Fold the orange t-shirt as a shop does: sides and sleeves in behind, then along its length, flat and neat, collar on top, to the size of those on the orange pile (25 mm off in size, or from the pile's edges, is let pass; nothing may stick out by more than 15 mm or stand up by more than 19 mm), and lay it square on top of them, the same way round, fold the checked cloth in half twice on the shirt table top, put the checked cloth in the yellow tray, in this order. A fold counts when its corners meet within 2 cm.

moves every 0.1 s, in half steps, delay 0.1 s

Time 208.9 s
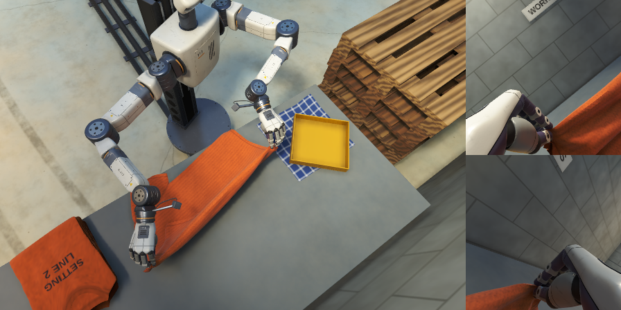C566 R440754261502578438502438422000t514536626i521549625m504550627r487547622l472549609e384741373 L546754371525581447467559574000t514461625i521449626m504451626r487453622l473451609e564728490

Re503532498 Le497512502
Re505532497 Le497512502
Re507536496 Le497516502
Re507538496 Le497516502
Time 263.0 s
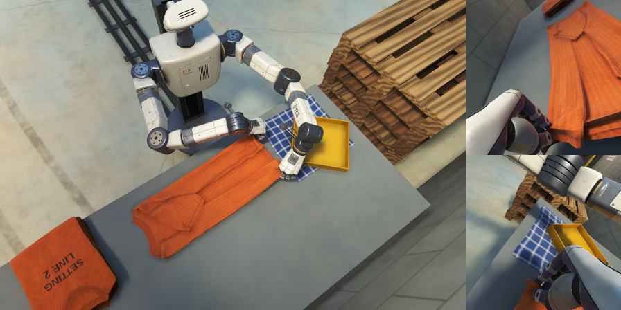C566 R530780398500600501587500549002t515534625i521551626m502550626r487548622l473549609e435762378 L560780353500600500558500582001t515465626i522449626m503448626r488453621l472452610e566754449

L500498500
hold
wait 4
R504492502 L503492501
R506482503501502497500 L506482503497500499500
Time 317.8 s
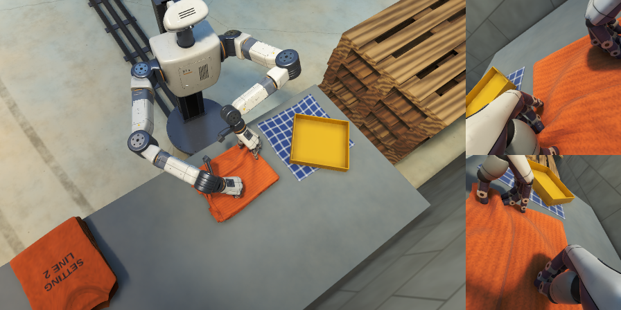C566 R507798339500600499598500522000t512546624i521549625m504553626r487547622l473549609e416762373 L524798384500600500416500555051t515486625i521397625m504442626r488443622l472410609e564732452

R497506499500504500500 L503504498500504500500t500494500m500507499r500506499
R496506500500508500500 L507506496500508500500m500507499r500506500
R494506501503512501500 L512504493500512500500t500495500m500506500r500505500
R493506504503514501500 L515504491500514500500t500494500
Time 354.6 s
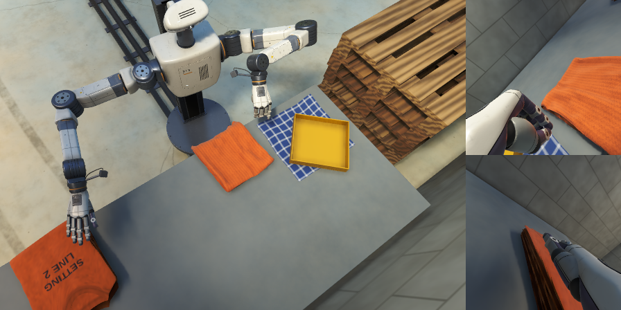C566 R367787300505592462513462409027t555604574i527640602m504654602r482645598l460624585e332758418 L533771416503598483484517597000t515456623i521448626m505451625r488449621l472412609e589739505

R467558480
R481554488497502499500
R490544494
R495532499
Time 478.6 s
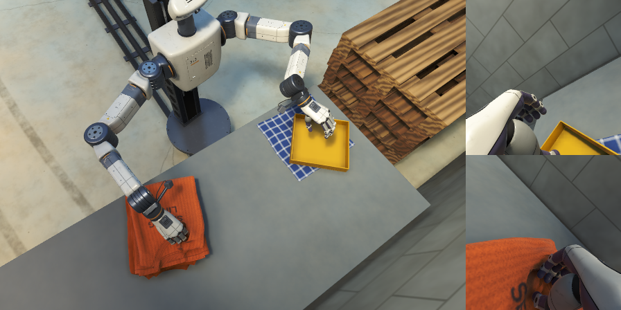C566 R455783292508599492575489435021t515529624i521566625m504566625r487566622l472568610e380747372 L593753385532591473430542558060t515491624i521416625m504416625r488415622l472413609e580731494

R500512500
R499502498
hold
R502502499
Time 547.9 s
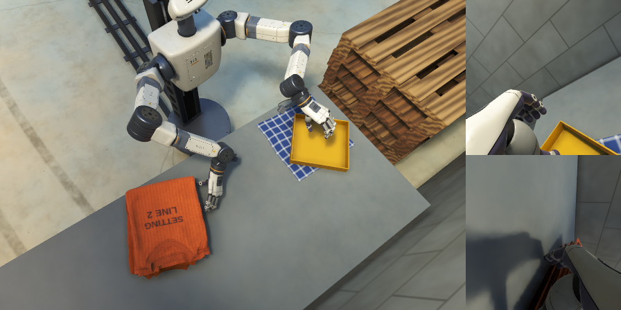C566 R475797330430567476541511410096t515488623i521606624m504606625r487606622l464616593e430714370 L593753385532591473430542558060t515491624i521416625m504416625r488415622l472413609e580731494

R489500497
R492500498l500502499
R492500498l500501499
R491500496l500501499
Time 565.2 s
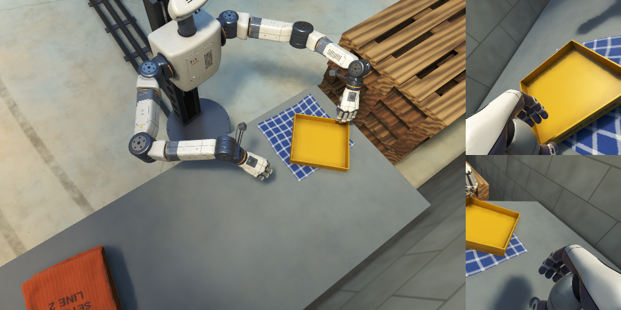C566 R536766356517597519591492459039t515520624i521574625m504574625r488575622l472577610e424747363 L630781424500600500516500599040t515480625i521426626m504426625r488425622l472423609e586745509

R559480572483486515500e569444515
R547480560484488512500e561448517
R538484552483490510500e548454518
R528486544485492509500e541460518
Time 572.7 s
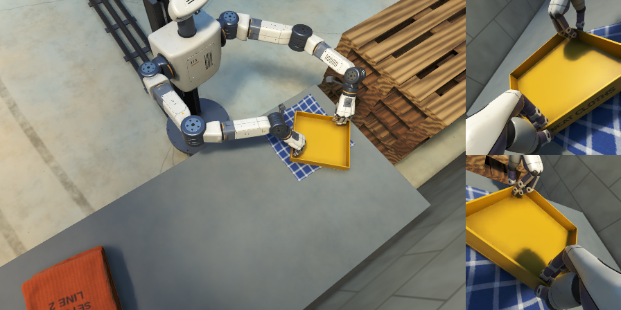C566 R575791388500600500599500484000t515540624i518552625m505553625r487553621l471552610e469742379 L630792424500600500516500599000t515462625i521449626m505448624r488448622l472449610e586750510

R497478499 L500478500
R499480498 L500478500
R499482498 L500482500
R500486500 L501484502
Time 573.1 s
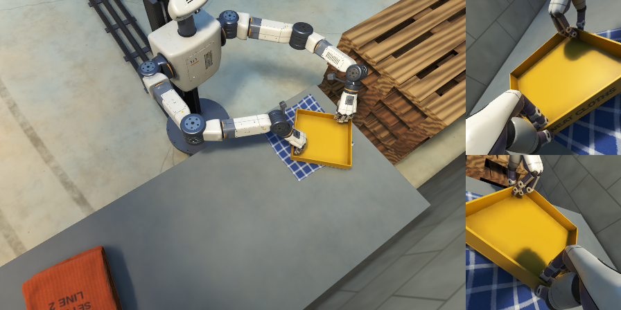C566 R575787388500600500599500484000t515540624i517552625m505553625r488553621l472552609e470740379 L630787424500600500516500599000t515461625i521449626m505448624r488448622l472448610e586748510

R498488501 L501488502
Ri502482491r500497499l502497499
hold
R499498498
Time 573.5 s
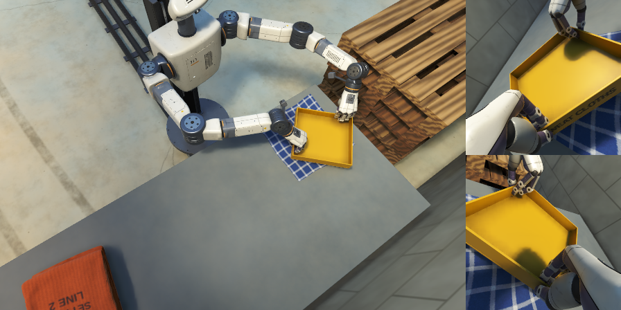C566 R575785388500600500599500484000t515540624i518552625m505553625r488553621l472552609e469739379 L630785425500600500516500599000t515462625i521449626m505448624r488448622l472448610e586747510

Rt503532484i499485493r500496498l501497499 Lt504463481i498519491l503504498
hold
R496498498 L497498499
R491498493500500500500 L489498497498496501500
R484498489499498498500 L481498495498494501500
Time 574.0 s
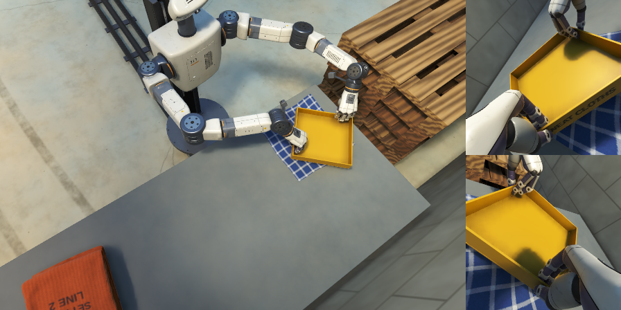C566 R575785388500600500599500484000t515539624i520552625m505553625r487553621l472552610e469739379 L630785424500600500516500599000t515461625i521449626m505448624r488447622l472448610e586747510

R479498484499496498500 L474496495500492500500
R472498480500494500500 L464496491499492498500
R467496475500494500500 L454494490499490498500
R462496471500492500500 L449496488500488500500
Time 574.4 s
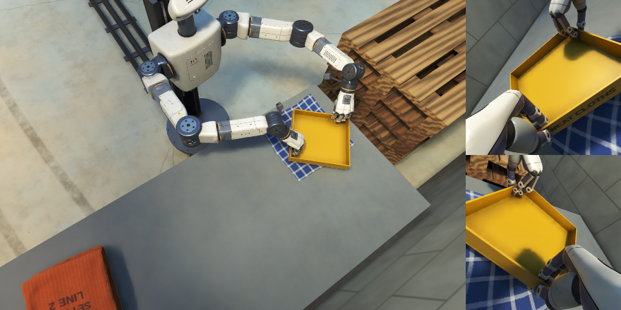C566 R572785385500600500599500488000t515539624i520552625m505553625r487553621l472552610e465740376 L625785423500600500513500599000t515461625i521449626m505448624r488447622l472448610e586747514

R462496471499492498500 L449496488498488501500
R462498471500492500500 L448496487498488501500
R462500471500492500500 L449498488500488500500e502490520
R462498471500492500500 L448498487500488500500
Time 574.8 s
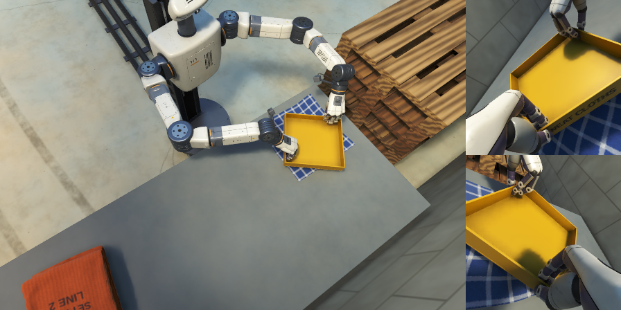C566 R564785379500600500600500494000t515539624i520552625m505553625r487553621l472552610e458741372 L614785421499600500505500600000t515461625i521449626m505448624r488447622l472448610e587748519

R464498470499492498500 L448496487500488500500
R465498472500492500500 L448496487498488501500
R465500472500492500500 L449498488497488499500
R466498474500492500500e468502489 L449498488497488499500
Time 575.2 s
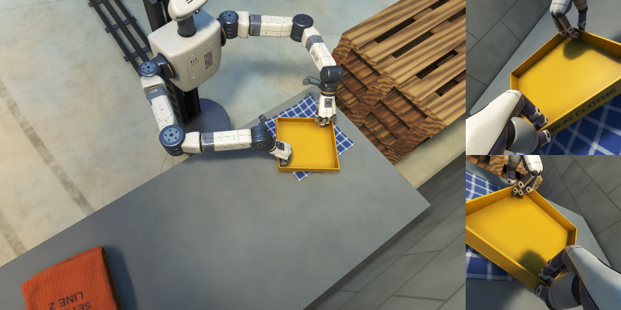C566 R557785372500600500600500501000t515539624i520552625m505553625r487553621l472552610e450743369 L604784418499600500498500600000t515461625i521449626m505448624r488447622l472448610e587746521

R465498472500492500500e471500490 L448496487500488500500
R465498472500492500500e469502491 L447496485500488500500i498519492l502504498
R465498472500492500500e472506491 L447498485500488500500
R466498474500492500500e470508492 L450498486500488500500
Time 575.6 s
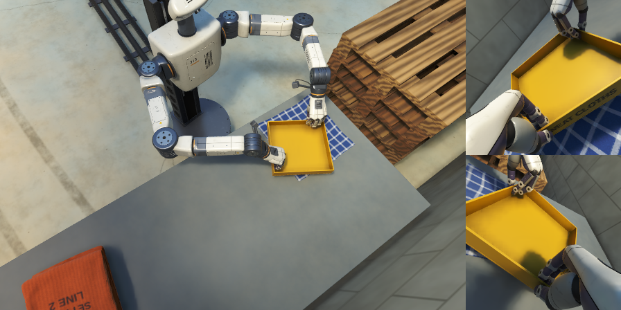C566 R550785367500600500600500508000t515539624i520552625m505553625r487553621l472552610e444744366 L593784415500600500491500600000t515461625i521449626m505448624r488447622l472448610e587745521

R466498474499492498500e474504492 L450498486500488500500
R468498473499492498500t503532484r501496498l502496499 L448498487498488501500i497517492l501503499
R468498473500492500500 L447498485498488501500
R469498474500492500500 L449496484500488500500
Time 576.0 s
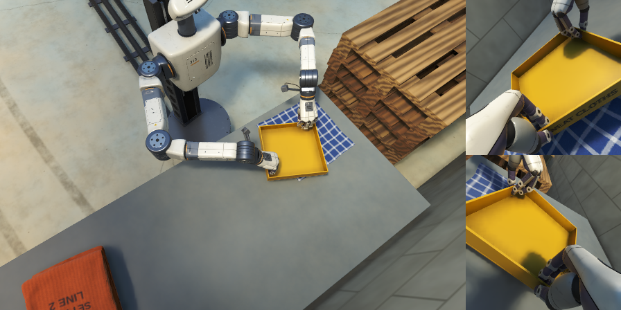C566 R543785361501600500599499515000t515539624i520552625m505553625r487553621l472552610e438745365 L583784412499600500483500599000t515462625i522449626m505448624r488447622l472447609e587743519

R469498474500492500500 L450498486500490500500
R467498475500492500500 L449498484499490498500
R467498475500492500500 L449498484499488498500
R469498474500492500500 L449498484500488500500e494488466
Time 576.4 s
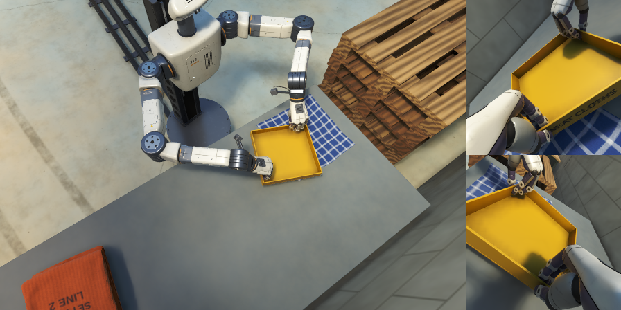C566 R536785355500600500598500521000t515539624i520552625m505553625r487553621l472552610e434747364 L573784409499600499477501597000t514461625i519449626m505448624r487447622l472447610e586743514

R469500474500492500500 L449498484500488500500e493488465
R470498476499492498500 L449498484500488500500e492490463
R470498476499492498500 L449498484500488500500e491494461
R470498476500492500500 L449498484500490500500e490490464
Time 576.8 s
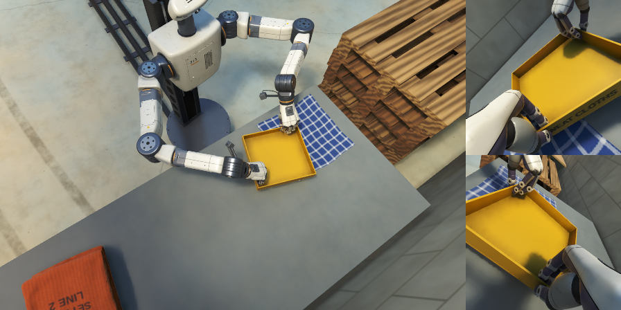C566 R529785350500600500596500528000t515539624i520552625m505552625r487553621l472552610e430748363 L562784406499600499470500595000t514461625i519449626m505448624r487447622l472447610e585741508

R470498476500492500500e489496497 L450498483500490500500
R470498476500492500500 L450498483500488500500
R470496476500490500500 L449494481499488498500
R471500478500492500500 L449498484499488498500t507463480i500518492l502504498
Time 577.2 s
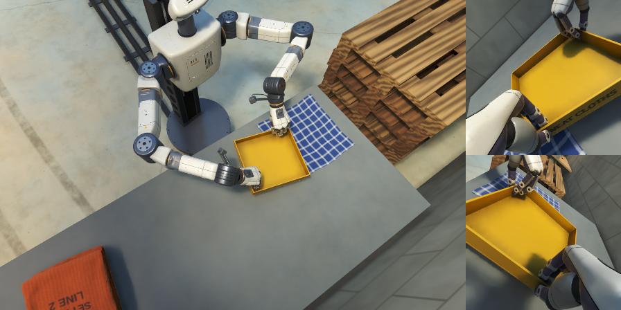C566 R523785344501600500594499534000t515539624i520552625m505552625r487553621l472552610e427748363 L552784402499600500464500593000t514461625i519449626m505448624r487447622l472447610e583739500

R471498478500492500500 L449498481500488500500
R471498478500492500500 L449498481500488500500
R471498478500492500500 L449496481500490500500
R471500478500492500500t503532484m500492496l503496498 L449496481499490498500
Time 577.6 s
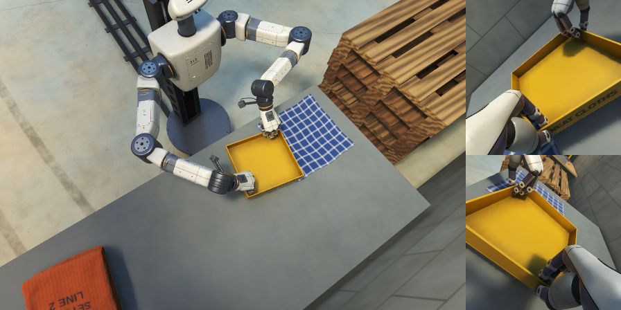C566 R517785339500600500591500541000t515539624i520552625m505552625r487553621l472551610e425749363 L542784399499600500457500590000t514461625i520449626m505448624r487447622l472447609e580738491

R472498480500492500500 L451498480500488500500
R472498480500492500500 L451498480500488500500
R472498480500492500500 L450498478500488500500
R472498480500490500500 L448496479499488498500
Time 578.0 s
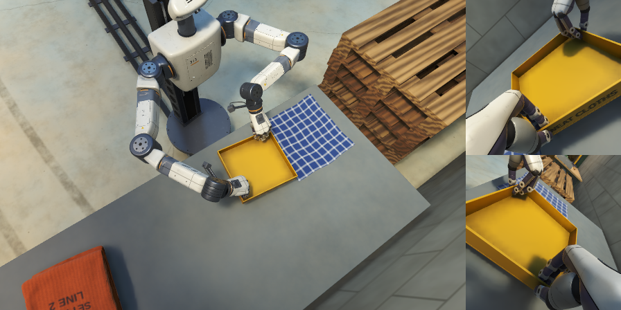C566 R511785334500600500588500547000t515539624i520552625m505552625r487552621l472551610e424749363 L532784396499600500452500588000t514461625i520449626m505448624r487447622l472447609e575737482

R472498480500490500500 L450496478499488498500e464490451
R474502480500492500500 L453502479500488500500e464492454
R475510482500492500500 L454510481500490500500e467496459
R481520488500494500500 L462518483500492500500e469506463
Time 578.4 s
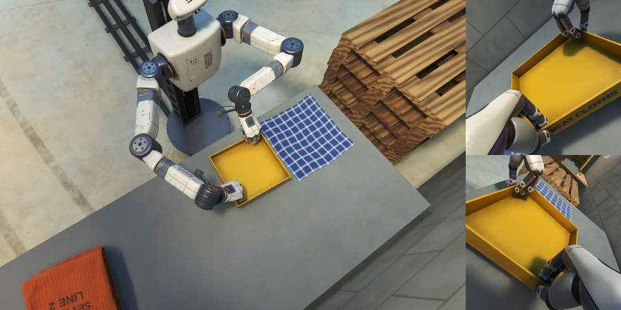C566 R505785329500600500585500553000t515539624i520552625m505552625r487552621l472551610e424749363 L522784392499600500446500584000t514462625i520449626m505448624r487447622l472447609e568736472

R489526493500496500500 L477524488499492498500
R496526498 L489526493
R501522502 L497522495
R503514505 L501514497
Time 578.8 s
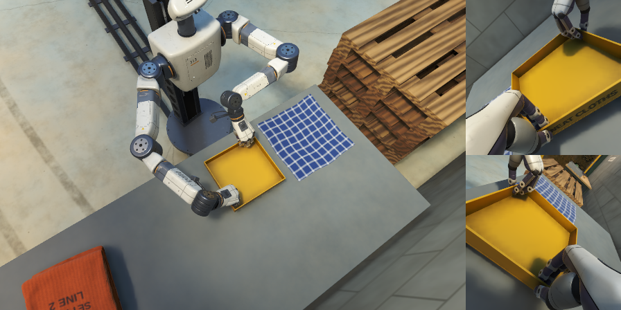C566 R501790326500600501583499556000t515539624i520552625m505552625r487552621l472551610e424751363 L516789390500600500443500582000t514462625i520449626m505448624r487447622l472447609e564738467

R503506505
hold
hold
Li499517492m499505497l501503499
R503502505 L501502497
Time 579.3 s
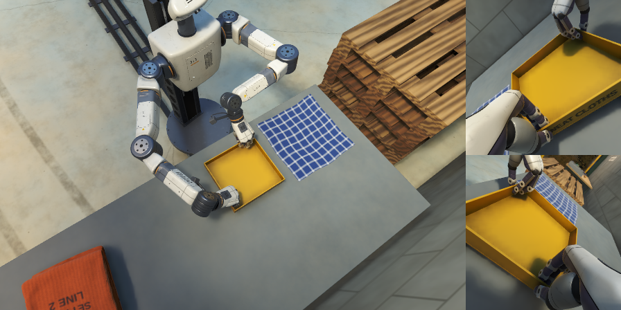C566 R501792326500600500583500556000t515539624i520552625m505552625r487552621l472551610e424752363 L516791390499600500443500582000t514462625i520449626m505448624r487447622l472447609e564739467

R503504505 L501506497
R503506505 L502508499t507463480i498515494m501504498
R503506505499500498500 L502506499
R505506504e499498498 L502508499500500500500i496513494
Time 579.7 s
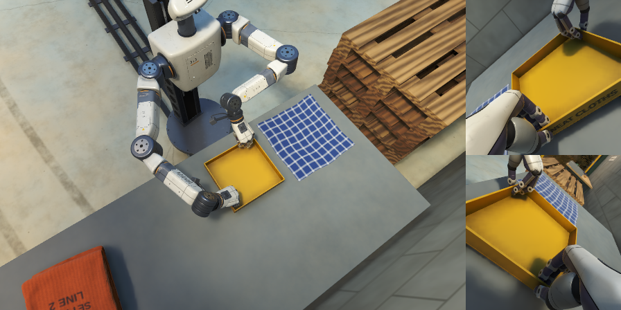C566 R501793326500600500583500556000t515539624i520552625m505552625r487552621l472551610e424752363 L516792390500600500442500582000t515462625i524449626m503447624r487447622l472447609e564740467

R505506504500500500500e500496500 L499508498i492510496
R505506504 L500508500i493512495m500505498
R503508505 L502508499i495516493l502504499
R503506505 L502506499
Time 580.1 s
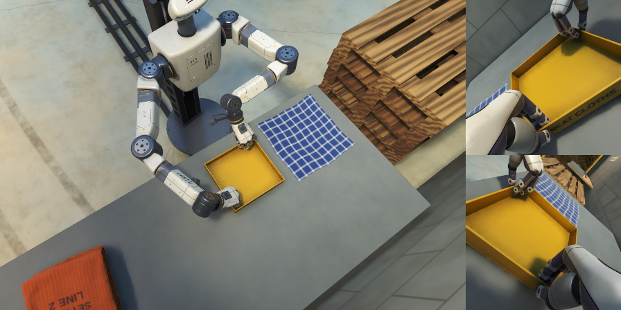C566 R502795326500600500582500557000t515539624i520552625m505552625r487552621l472551610e424752363 L516794390499600500443500582000t514461624i523448626m504447624r487447622l471447609e564741467

R503506505 L502508499
R505506504 L500508500t507463480i492513494
R505506504500500500500 L500508500501500497500
Li493515494
